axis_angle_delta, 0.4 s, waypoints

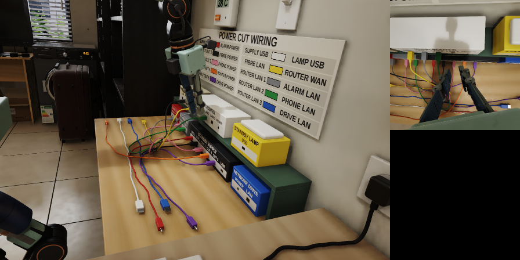R 594 37 909, 32 9 -94, 29 -96 1, 24. Camera 307 -653 1129, 36 86 -36, 93 -36 8

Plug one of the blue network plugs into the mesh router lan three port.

position: -5.5 13.7 0.7; rotation: 0.00 0.02 1.00 22.7
